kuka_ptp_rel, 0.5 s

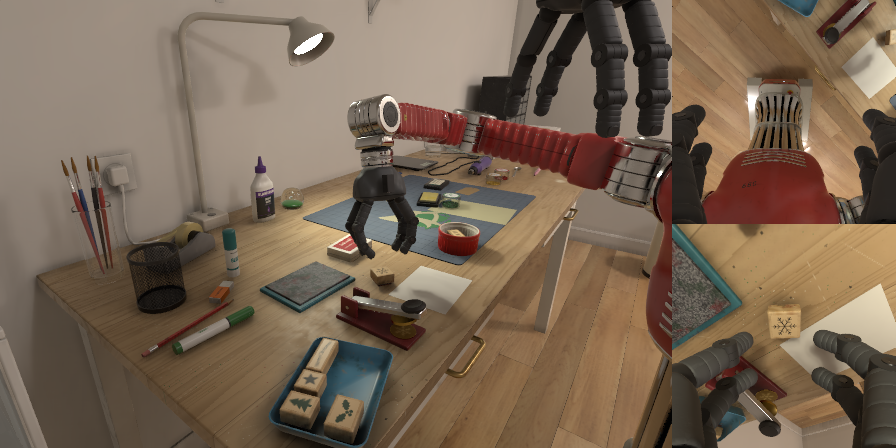R joints 112 66 -86 105 -71 92 30, 510 -308 75, -5 25 -97, -98 -20 0, 50, tips 18 -33 147, 18 33 147, -18 33 146, -18 -33 146. L joints 154 11 -91 84 -41 102 -12, 398 -25 344, 0 0 -100, 0 -100 0, 126, tips 18 74 147, 18 -74 147, -18 -74 147, -18 74 147. Torso joints 217. Camera 667 347 384, -10 -93 -36, -99 11 -1

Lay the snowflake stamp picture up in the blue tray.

R: PTP_REL {A1 -2.73, A2 0.12, A3 -0.75, A4 1.54, A5 -1.80, A6 -2.86, A7 -0.12}
R: GRIP(49.6)
